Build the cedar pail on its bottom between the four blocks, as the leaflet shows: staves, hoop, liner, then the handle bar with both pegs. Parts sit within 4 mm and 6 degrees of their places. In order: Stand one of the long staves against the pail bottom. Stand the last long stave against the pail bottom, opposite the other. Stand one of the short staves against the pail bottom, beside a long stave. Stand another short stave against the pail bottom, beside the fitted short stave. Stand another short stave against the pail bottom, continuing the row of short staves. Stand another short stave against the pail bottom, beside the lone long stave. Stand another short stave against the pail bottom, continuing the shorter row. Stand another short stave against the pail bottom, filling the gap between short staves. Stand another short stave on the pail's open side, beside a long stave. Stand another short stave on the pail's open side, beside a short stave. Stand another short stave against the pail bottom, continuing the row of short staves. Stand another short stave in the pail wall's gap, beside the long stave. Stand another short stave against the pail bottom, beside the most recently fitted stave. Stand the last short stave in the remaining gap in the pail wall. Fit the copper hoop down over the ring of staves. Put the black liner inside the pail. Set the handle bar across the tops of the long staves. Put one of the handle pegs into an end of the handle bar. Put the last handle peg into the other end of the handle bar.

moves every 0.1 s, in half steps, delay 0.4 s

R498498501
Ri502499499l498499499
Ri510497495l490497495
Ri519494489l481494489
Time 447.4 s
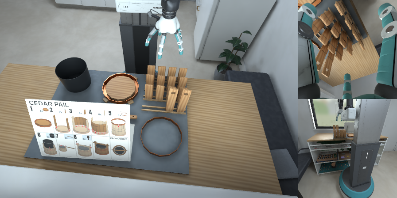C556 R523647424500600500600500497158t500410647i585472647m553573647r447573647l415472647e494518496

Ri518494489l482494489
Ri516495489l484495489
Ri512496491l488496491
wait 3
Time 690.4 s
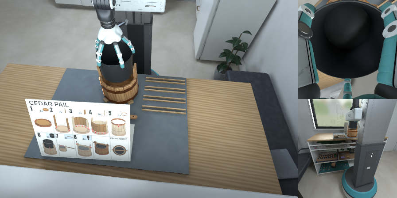C556 R462651409500600500491500400158t500411646i587473646m553573646r448573646l415472646e469523487

R499554504t502518505
R499554502t502518505
R499546502t502518505m486478507
R498536501t502518505
R498526501t502518505l521504506
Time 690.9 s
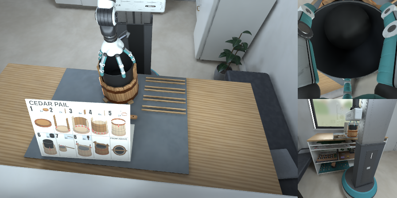C556 R462668410500600500491500400158t500411646i587473646m553573646r448573646l414472646e468529477

R499520504t502518505m485476507
R499516502t502518505
R499516502t502518505
Rt502518505m486477507
Rt502518505
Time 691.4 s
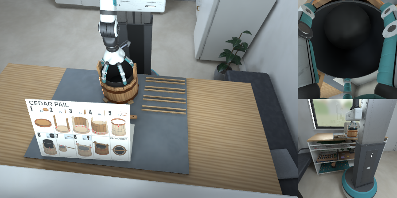C556 R462680409500600500491500400158t500411646i587473646m553574646r448573646l414472646e468534469

Rt502518505r516483506
Rt502518505
R498500501t502514504i478507506m489483506r512487505l515503505
Rt501505502i493502503m496494503r504496502l505501502
R499500504t500499500i501500500m500500501r500501500l500500501
Rm501500500l499500500
Rm500499500r500500501
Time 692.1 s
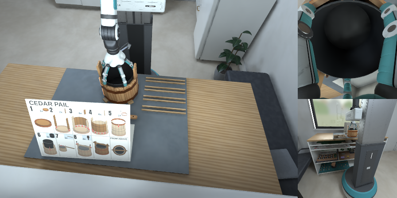C556 R462683409500600500491500400158t500410646i587472646m553573646r448573646l414472646e467536467

Rt500499500i499500500m500500499r500500501
Rt500498498i502499498m501502498r499502499l498499498
Rt500494496i505498497m503505497r496505496l494498496
Rt500491494i508497495m504506496r494507494l491496494
Rt500494496i505498497m503504497r496505496l494498496
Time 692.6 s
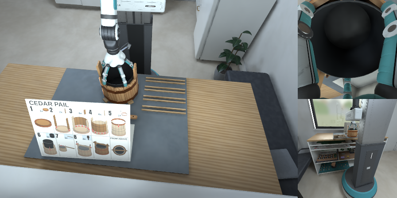C556 R462683410500600500491500400158t500408646i589472645m555575645r446575645l412472646e467536467

Rt500498499r498502498l498499498
hold
R498496501i499500500
R498484501
R499468502
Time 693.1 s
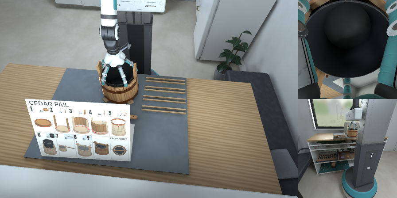C556 R462684410500600500491500400158t500400640i595469641m558580641r441581641l405469641e467536467

R499450502
R499434502
R499414502
R499404502
R498420501
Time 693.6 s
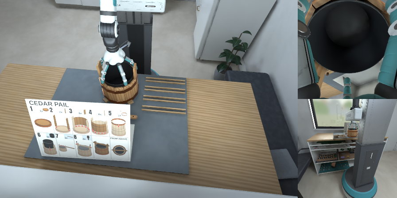C556 R462679410500600499491499400158t500400641i594469641m559581641r441581641l405469641e468534469

R498448501
R498476499
hold
R499498504
R499498504
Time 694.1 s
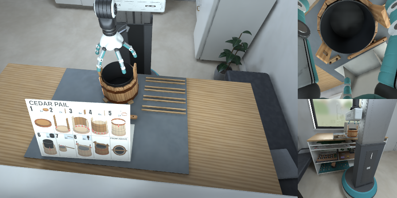C556 R462657410500600499491499400158t500400641i594469641m559581641r441581641l405469641e469525483

hold
hold
Ri501500500m500499500r501499500l499500500
Rt500503502i506498497m498497502r502497502l495498498
Rt500506504i511496494m496495504r504495504l488496493
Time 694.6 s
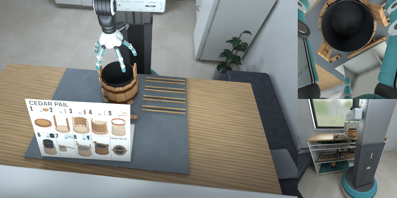C556 R462656410500600499491499400158t500400641i594469641m559581641r441581641l405469641e469524485

Rt500508505i514495491m495493505r505494505l485495490
Rt500507504i510497493m496494504r504494504
Ri507498495l493498494
Ri505499496
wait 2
R491498493t500503500m497496501r503496501
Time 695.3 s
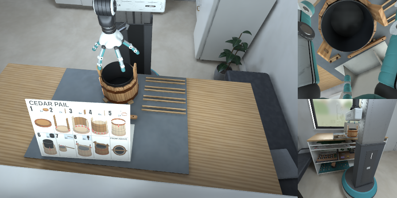C556 R462656410500600499491499400158t500408646i608465633m554574645r446575645l390464632e469524485

R485498485t500507500m495494501r505493501
R481500478t500510500m494491500r506491500
R478498473t500510500m494491500r506491500
R473498470t500509499m494492499r506492499
R469498464t500506500m494492500r506492500
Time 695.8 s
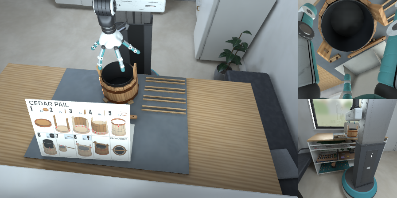C556 R461655409500600499491499400158t500411647i611464631m553572646r447572646l388464629e469524484

R461500454t500505500m494492500r507491500
R455502446t500506500m493491500r507491500
R454504441t500507500m493491500r507491500
R454508441t500508500m493491500r507491500
R454512441t500508500m493491500r507491500
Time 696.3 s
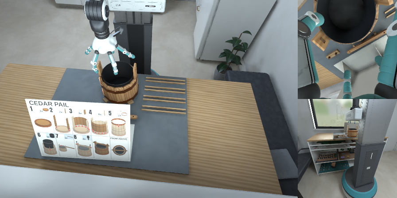C556 R456656401500600500491500400132t500425647i611464631m544560647r456560647l388464629e466528478

R456518444t500508500m493491500r507490500
R458528449t500508500m493490500r507490500
R464536452t500508500m493490500r507490500
R466542457t500509500m493490500r507490500
R469548464t500510500m493490500r507490500
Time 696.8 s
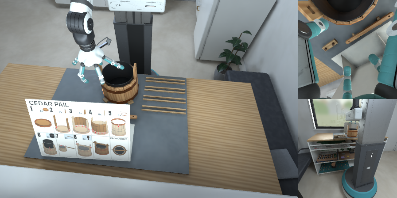C556 R443658383500600500491500400101t500436647i611464631m533545647r467545647l388464629e460538466

R475558470t500511500m493490500r507490500
R483566479t500511500m493490500r507490500
R488570484t500511500m497495500r503495500
R491570489t500511500m497495500r503495500
R493572494t500511500m497497500r502497500
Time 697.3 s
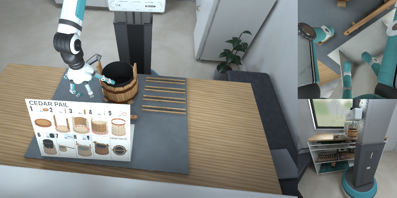C556 R433669370500600500491500400069t500449647i611464631m523531647r478531647l388464629e455552454

R495570496t500511500
R496562499t500503499m497497499r503497499
R499552502t500507497i499500500m495493497r505494497l501500502
R499542502t500503500i502499498m500499500r500500499l499500500
R499534502t500505499i502499498m499498499r501498499l501500501
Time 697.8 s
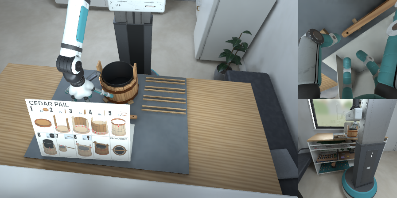C556 R430689365500600500491500400042t500467647i611464631m516522647r484521647l388464629e452567446

R499526502t500507497i500500499m497496497r503496497l505502504
R501522504t500500501i503499497m502502501r498502501l500500499
R501512502l498499498
Ri504499496
R499498502i504499496r499502501
